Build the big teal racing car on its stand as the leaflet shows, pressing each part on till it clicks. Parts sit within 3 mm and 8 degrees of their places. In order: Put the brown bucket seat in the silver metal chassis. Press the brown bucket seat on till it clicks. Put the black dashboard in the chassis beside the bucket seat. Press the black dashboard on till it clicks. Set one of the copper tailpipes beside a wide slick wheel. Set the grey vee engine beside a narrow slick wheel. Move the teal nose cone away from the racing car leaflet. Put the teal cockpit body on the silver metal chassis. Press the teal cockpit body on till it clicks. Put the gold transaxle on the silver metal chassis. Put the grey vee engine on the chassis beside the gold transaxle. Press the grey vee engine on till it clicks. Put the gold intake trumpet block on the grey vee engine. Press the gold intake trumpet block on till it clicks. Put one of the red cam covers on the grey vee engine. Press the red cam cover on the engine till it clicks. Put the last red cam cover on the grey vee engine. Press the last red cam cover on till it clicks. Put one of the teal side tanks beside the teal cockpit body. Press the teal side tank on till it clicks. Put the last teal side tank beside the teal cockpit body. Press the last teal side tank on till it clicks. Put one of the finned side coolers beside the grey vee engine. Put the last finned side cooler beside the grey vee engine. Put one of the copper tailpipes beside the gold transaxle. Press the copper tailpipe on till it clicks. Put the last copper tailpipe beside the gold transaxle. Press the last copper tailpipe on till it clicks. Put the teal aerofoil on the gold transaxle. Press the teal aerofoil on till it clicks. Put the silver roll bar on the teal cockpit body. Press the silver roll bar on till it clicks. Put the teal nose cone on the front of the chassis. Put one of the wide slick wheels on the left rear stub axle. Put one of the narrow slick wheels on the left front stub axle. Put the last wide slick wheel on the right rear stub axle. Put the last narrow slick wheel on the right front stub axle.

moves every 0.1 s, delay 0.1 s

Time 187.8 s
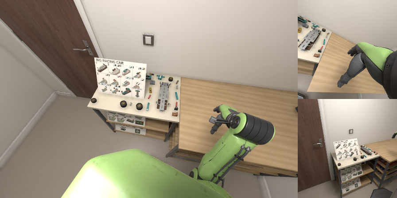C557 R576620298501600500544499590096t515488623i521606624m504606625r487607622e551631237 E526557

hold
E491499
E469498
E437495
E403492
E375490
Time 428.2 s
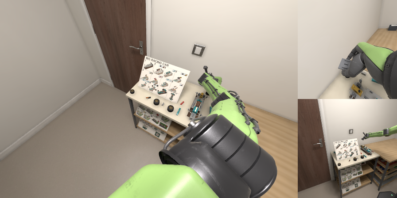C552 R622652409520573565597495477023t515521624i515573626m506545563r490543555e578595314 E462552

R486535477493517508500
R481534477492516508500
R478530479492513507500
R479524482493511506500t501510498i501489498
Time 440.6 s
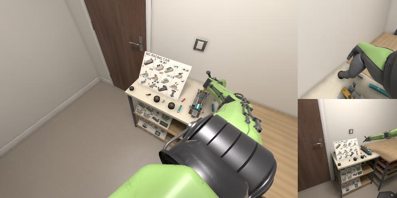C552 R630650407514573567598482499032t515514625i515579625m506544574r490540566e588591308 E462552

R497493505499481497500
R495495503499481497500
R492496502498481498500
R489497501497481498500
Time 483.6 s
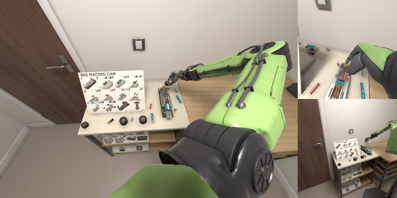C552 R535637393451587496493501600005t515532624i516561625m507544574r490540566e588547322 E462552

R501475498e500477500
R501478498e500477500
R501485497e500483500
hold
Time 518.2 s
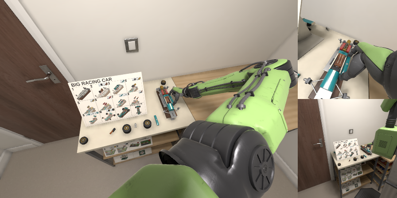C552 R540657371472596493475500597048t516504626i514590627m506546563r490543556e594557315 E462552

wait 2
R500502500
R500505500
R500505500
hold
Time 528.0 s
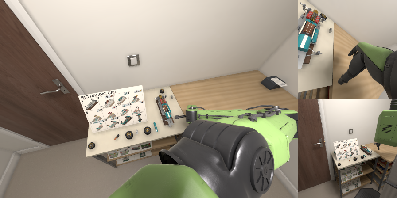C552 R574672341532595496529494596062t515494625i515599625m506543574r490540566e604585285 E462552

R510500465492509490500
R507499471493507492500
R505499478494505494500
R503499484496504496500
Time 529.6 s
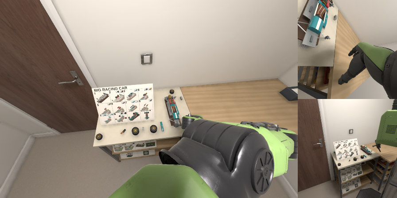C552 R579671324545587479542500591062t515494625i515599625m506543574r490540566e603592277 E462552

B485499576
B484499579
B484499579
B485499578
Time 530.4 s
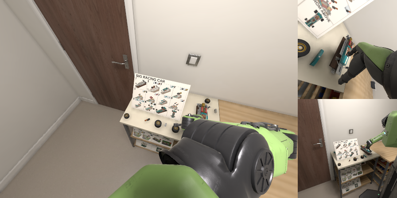C552 R579671324545587479542500591062t515494625i515599625m506543574r490540566e603592277 E462552

B493500534
R500500500 B496500521
R501500499
hold
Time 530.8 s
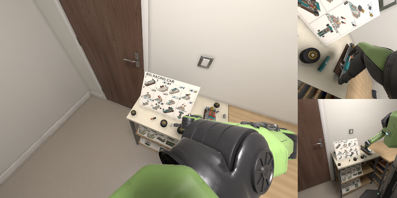C552 R580671324545587479542500591062t515494625i515599625m506543574r490540566e603592277 E462552

hold
R500500500
hold
hold
hold
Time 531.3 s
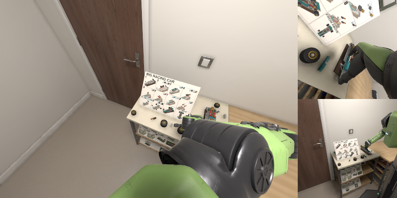C552 R580671324545587479542500591062t515494625i515599625m506543574r490540566e603592277 E462552

R500503500
R500510500e500510500
R499518500e500518500
R499524499e500524499
R499525500e499525499
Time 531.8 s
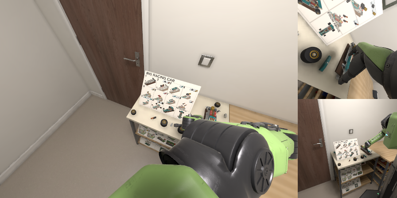C552 R580671324545587479542500591062t515494625i515599625m506543574r490540566e603593277 E462552

R500523500e500523500
R500517499e501518501
R500508499
hold
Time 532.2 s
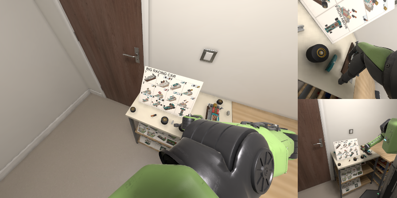C552 R580671324545587479542500591062t515494625i515599625m506543574r490540566e603592277 E462552

hold
hold
hold
R496498503500499500500
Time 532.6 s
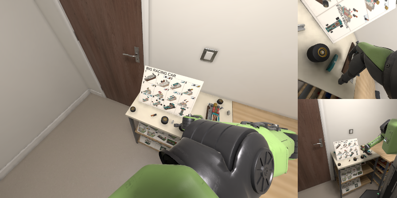C552 R580671324545587479542500591062t515494625i515599625m506543574r490540566e603592277 E462552

R493495505500498500500
R492494506
R493494505500498499500
R495496504
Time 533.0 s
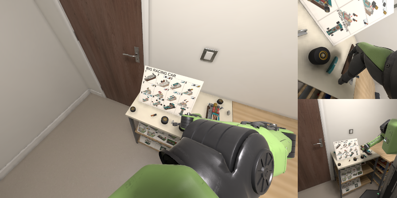C552 R577669326546587480540500592062t515494625i515599625m506543574r490540566e602593278 E462552

hold
hold
hold
R500502499
R500509499e501508500
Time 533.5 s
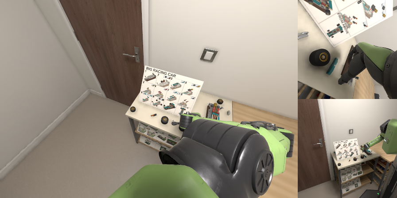C552 R577669326546586480539500592062t515494625i515599625m506543574r490540566e602593278 E462552

R500517500e501517501
R500524500e500524500
R500527500e499525498
R499528499e499526498
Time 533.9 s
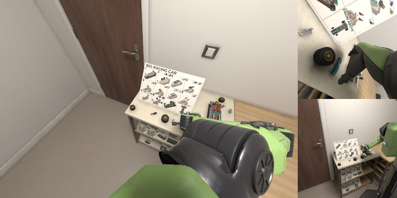C552 R577669326546586480539500592062t515494625i515599625m506543574r490540566e602593278 E462552

R499524499e500524499
R499517500e501519502
R499509500
hold
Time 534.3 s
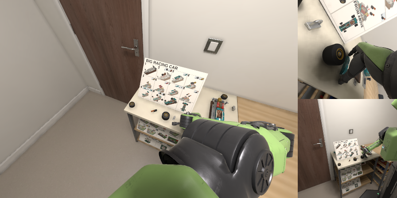C552 R576668326546586480539500592063t514494624i514600625m506543574r490540566e602593278 E462552

hold
R501500500t502500500i501499500
hold
Rt502503500i501496500
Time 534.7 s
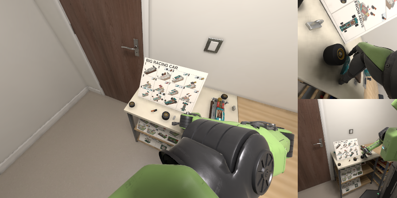C552 R577669326546586480539500592063t514494624i515600625m506543574r490540566e602593278 E462552

Rt501505500i501494500
Ri501493500
Rt501506500i500493500
Rt501506500i500492501
Rt501506500i500492501
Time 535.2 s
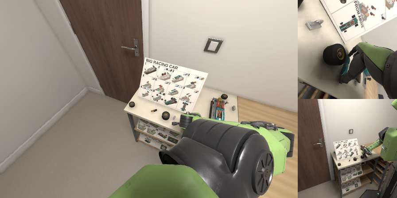C552 R577669326546586480539500592056t514498624i515593625m506543574r490540566e602593278 E462552

Rt501507501i501492501
Rt501507500i501494500
Rt501504501i501497501
Rt502512501i502490501m500500498r500500498
Rt502519500i502482500m500500497r500500497
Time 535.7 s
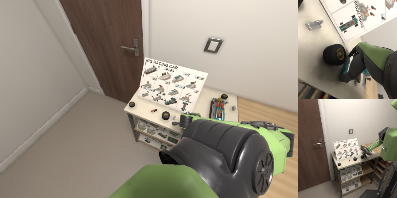C552 R577668326546586480539500592050t514502624i514590626m506543574r490540566e602593279 E462552

Rt502523499i502478499m500500497
Rm500500497r500500497
Rt503521499m500500497r500500497
Rm500500497
Rm500500497r500500497
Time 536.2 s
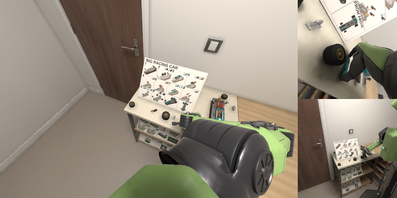C552 R577668327546586481539500592048t513504624i514589625m506544569r490540561e602593279 E462552

hold
Rm500500497r500501497
R500498500
R500492500m500500497r500501498e500491500
R500483500e500482500
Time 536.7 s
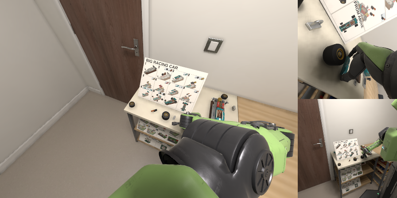C552 R577668326547586481539500592048t515504624i515589626m506544565r490541557e602592279 E462552

R500475500e501475501
R500472500m500501499r500501499e501473502
R500473500e501474502
R500475501e501475501
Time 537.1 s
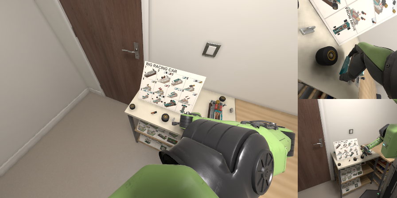C552 R577667326547586481539499592048t515504624i515589626m506544563r490542556e602591279 E462552

R500475500e501475501
R500476500e500476501
R500475500e501476501
R500476500e500476501
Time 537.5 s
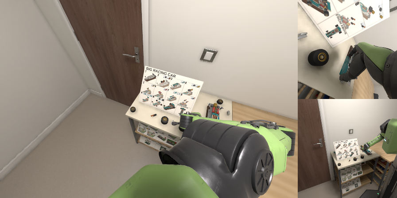C552 R576667326547586481539499592048t515504624i515589626m506545563r490542556e602591279 E462552

R500479500e500478499
R501487500t500521499i502478499r500501500e499484497
hold
R500499500
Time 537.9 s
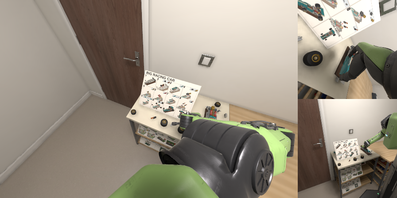C552 R577669326546586480539500592048t515504624i515589626m506545563r490543556e602593278 E462552

hold
hold
hold
B500500498
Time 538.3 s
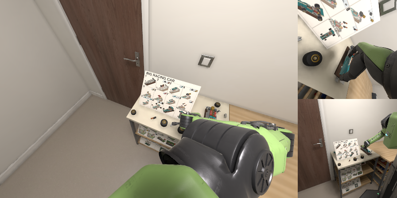C552 R577669326546586480539500592048t514504624i515589626m506545563r490543556e602593278 E462552

B502500488
B505500471
B508500452
R501500499 B510499440
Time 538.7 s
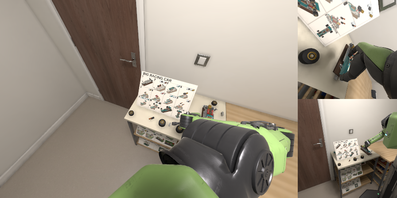C552 R577669326546586480539500592048t514504624i515589626m506545563r490543556e602593278 E462552

B510499436
B510499441
B508500453
B505500471
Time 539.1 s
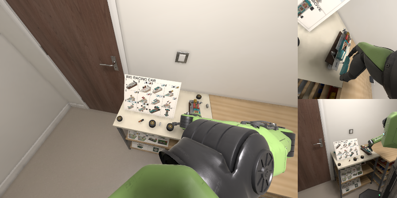C552 R577669326546586480539500592048t514504624i515589626m506545563r490543556e602592278 E462552

R499499501
R499499501
hold
hold
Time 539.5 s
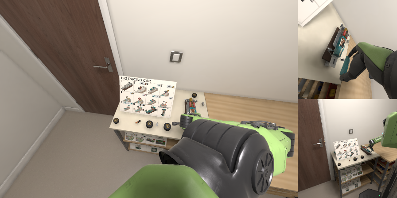C552 R577668326546586481539500592048t514504624i515589626m506545563r490543556e602593279 E462552

hold
R499502510500498500500
R499505521500495500500
R498507532500492500500
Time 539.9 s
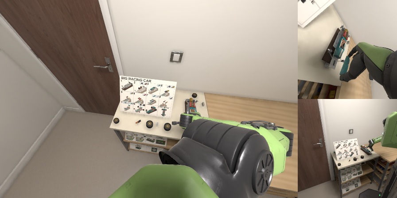C552 R576669331547586482536500593048t514504624i515589626m506545563r490543556e601594280 E462552

R499507540500491500500t502520499
R499505544500490499500
R500503543500490499500
R501501538501491499500
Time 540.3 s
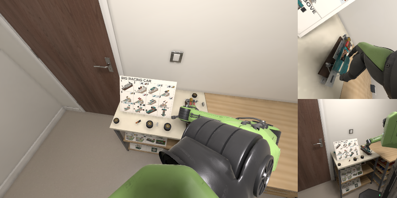C552 R576672348550586488523500597048t515504624i515589626m506545563r490543556e597598285 E462552

R501500532501492499500
R501499524501494500500
R501499517501496500500
R501498509
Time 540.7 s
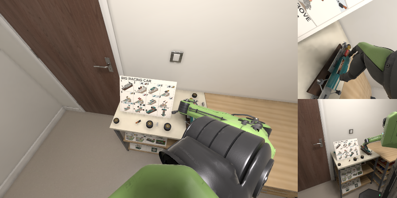C552 R576673359552585493515499599048t515504624i515589626m506545563r490543556e594599288 E462552

hold
hold
hold
R499500500
hold
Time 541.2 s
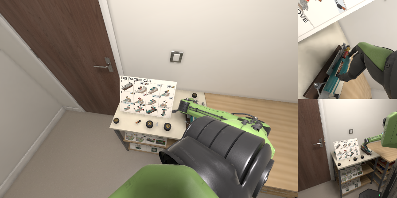C552 R577672359552585494514499599048t515504624i515589626m506545563r490543556e594599288 E462552

R500502500
R500509500e500508500
R500517500e500517500
R499523500e500523500
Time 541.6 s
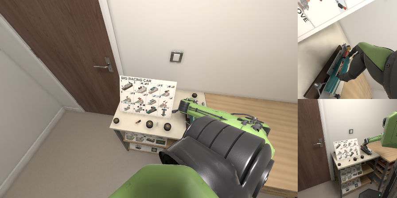C552 R577673360551586493514499599048t515504624i515589626m506545563r490543556e594600288 E462552

R499523500e500523500
R499519500e501519500
R500510499e501510500
hold
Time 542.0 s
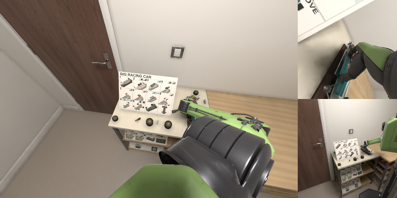C552 R576672360551586493514499599048t515504624i515589626m506545563r490543556e594599288 E462552

R500499500
hold
hold
hold
R501500499
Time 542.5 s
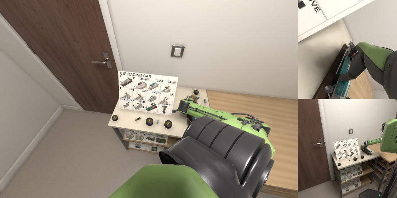C552 R576672360552585493514499599048t515504624i515589626m506545563r490543556e594599288 E462552

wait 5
R501500500
hold
hold
hold
R501501500
R501503500e501503500
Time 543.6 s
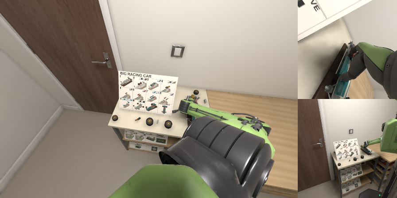C552 R577672359552585493514499599048t516504624i515589626m506545563r490543556e594599288 E462552

R501505499e501504500
Rt499521499e502503500
hold
hold
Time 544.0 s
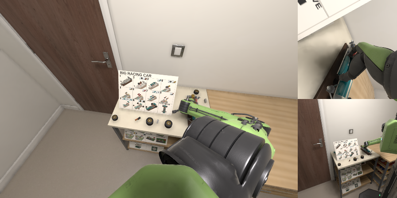C552 R577673359551585493515499599048t516504624i515589626m506545563r490543556e594599288 E462552

Rt499515500i501483500
Rt499505500i500494500
Rt500499500i500501500
Rt500498500i500502500
Rt500497500i500503500
Rt499497500
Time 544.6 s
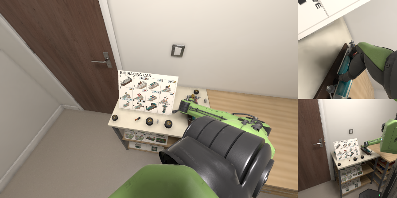C552 R577673359552585493515499599051t517502624i515592625m506545563r490543556e594599288 E462552

Rt499497500i500502500
R499500501i500501500
Rt498498500
hold
